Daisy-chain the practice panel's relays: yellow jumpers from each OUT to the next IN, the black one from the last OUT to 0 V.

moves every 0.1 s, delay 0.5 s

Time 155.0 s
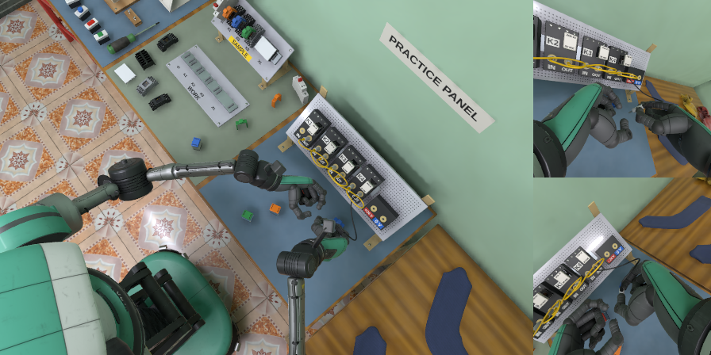C573 R534741294503565576589532468001t517534606i519556608m507544565r490542558l478541552e502726184 L523741302542543420423471443012t518472606i518434608m506456574r490460566l478461560e403742325

R516499494503502484500e498500490 L530483503502506499500
R517499493504502484500 L521488502502503499500
R517498493504502483500 L511494502501501500500
R517499493503502483500
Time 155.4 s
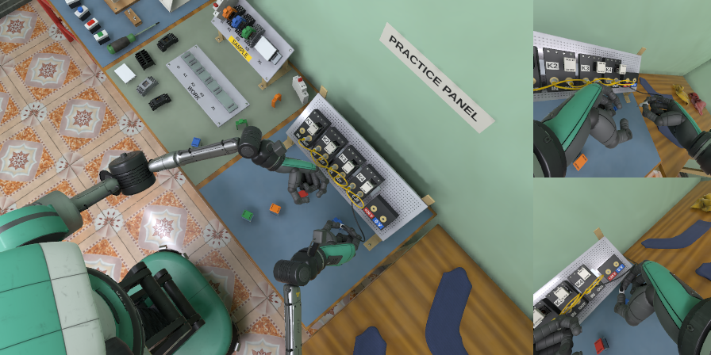C573 R542740291521558579594511467001t517534606i519556608m507544565r490542558l478541552e501728179 L527733308529546416413475457012t518472606i518434608m506456574r490460566l478461560e412732324

R517500495503501484500
R517500497504501484500
R516502503504502485500
R516504509503502487500
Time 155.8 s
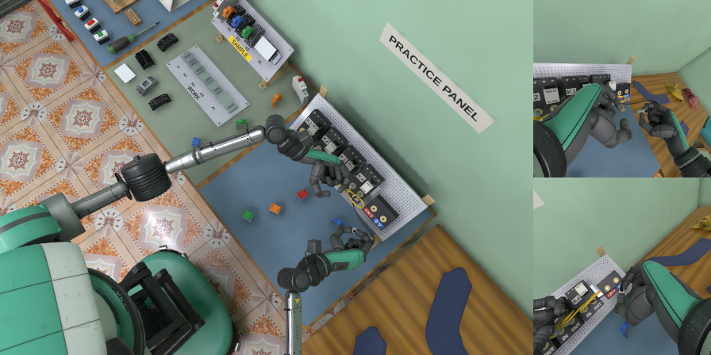C573 R551739288536547581593490465001t517534606i519556608m507544565r490542558l478541552e500728175 L536728308523547415410477463012t518472606i518434608m506456574r490460566l478461560e423716316

R515506515502501489500
R514508517502501490500
R510507514502501492500e500507519
R505504509501501495500
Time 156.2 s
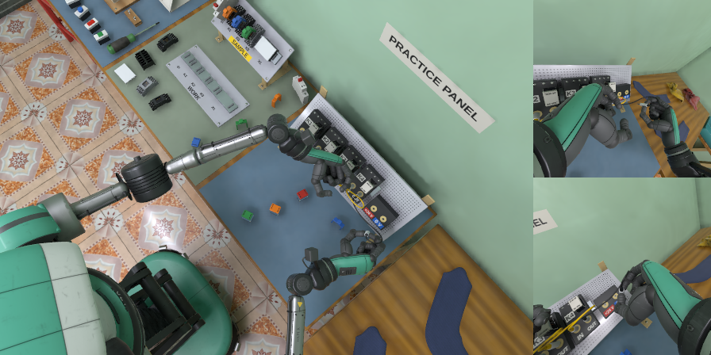C573 R559739287547533582588471462001t517534606i519556608m507544565r490542558l478541552e498732175 L537728309524547415410477462012t518472606i518434608m506456574r490460566l478461560e424716316

R503500504
R501500501
hold
hold
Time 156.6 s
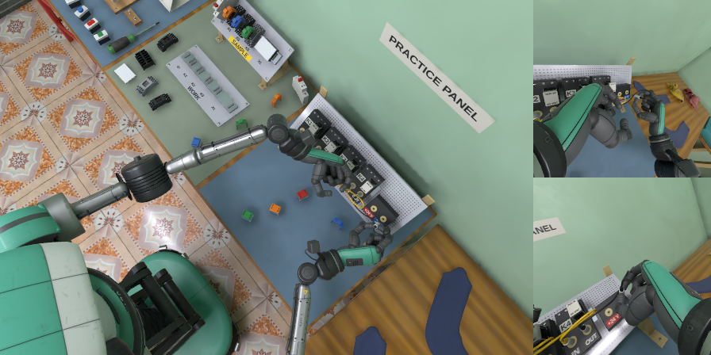C573 R565742294552524582582459460001t517534606i519556608m507544565r490542558l478541552e498737184 L537728309524547415410477462012t518472606i518434608m506456574r490460566l478461560e423716316

R500502500502499499500
R502504500503498499500e496508500
R503506500504498499500e494511501
R503506500504498498500e495510502
R503505500e496508503
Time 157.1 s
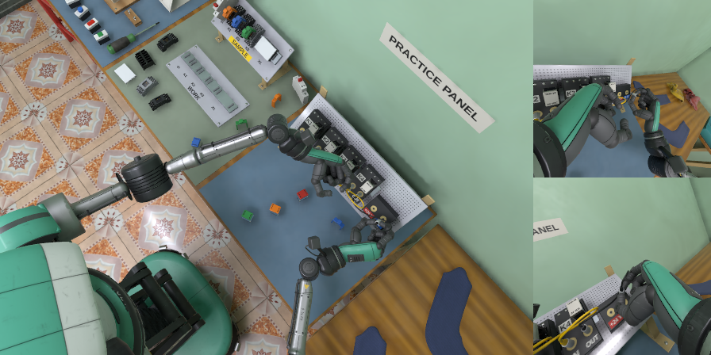C573 R566743295553522582581458459001t517534606i519556608m507544565r490542558l478541552e498737185 L537728309524547415410477462012t518472606i518434608m506456574r490460566l478461560e423716316

R502504502e496507504
R502502502e496506504
R502503501e496506503
hold
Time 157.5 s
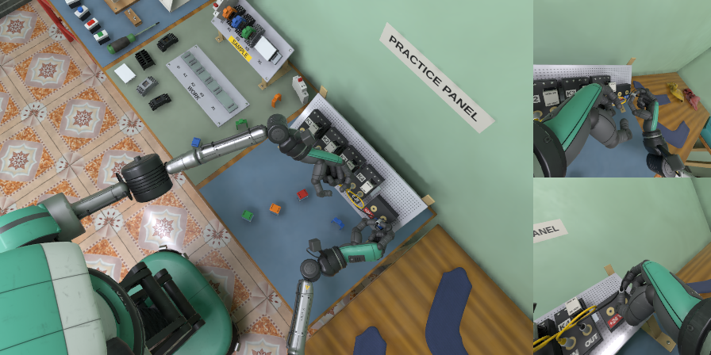C573 R567745295551518584581459459001t517534606i519556608m507544565r490542558l478541552e496741186 L537728309524547415410477462012t518472606i518434608m506456574r490460566l478461560e424716316

hold
hold
R500500501t501510495i502490495m500500501
R501501501t503518489i504483489r500500501l500500501e497505502
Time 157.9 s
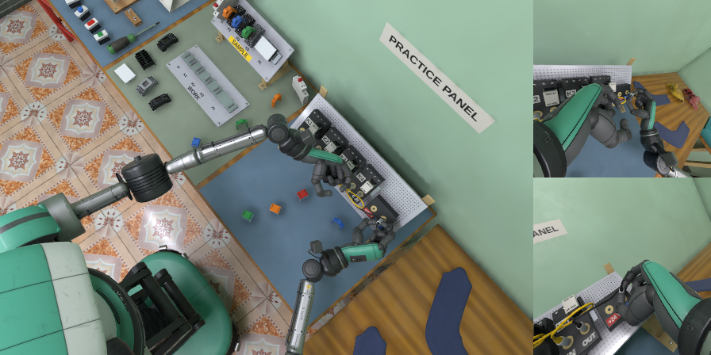C573 R568746296551516585581458459001t517534606i519556608m507544565r490542558l478541552e495744187 L537728309524547415410477462012t518472606i518434608m506456574r490460566l478461560e424716316

R501501501t504525484i505478483r500501500l501500500e496507503 L500499500
R501502502t504525483m500500499r500501499l500501499e496506503
R502503503m500501498r500501498e496506505
R503505503e496506505
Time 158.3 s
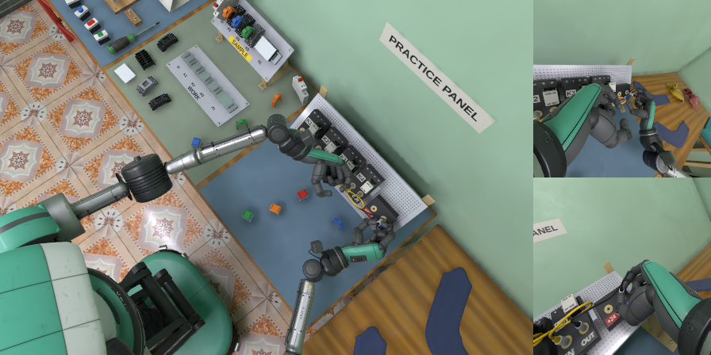C573 R568746296551516585581458459001t517534606i519556608m507544565r490542558l478541552e494744188 L537728309524547415410477462012t518472606i518434608m506456574r490460566l478461560e424716316

R504506504i505477482l500500499e496506506
R504505504e495506506
R503506503e495506506
R503506503e496506505
